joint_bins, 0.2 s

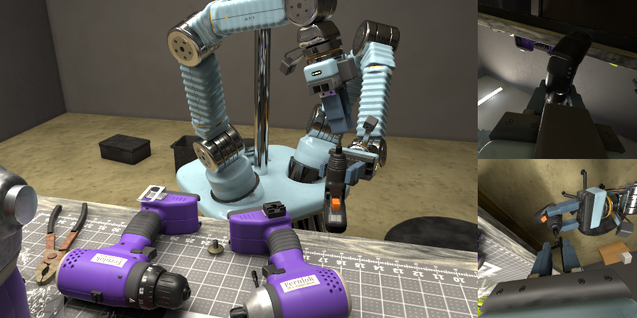R joints -5 9 17 80 -19 79 -7, 511 -170 122, 31 16 -94, -45 89 0, 24. L joints -34 34 -7 120 140 63 11, 510 -172 24, 45 -88 17, 89 46 0, 41. Torso joints 249. Camera 1037 -686 366, -80 45 -40, 49 87 -1

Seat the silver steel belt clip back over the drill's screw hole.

127 130 129 118 128 136 127 65 128 128 128 128 128 128 128 86 128
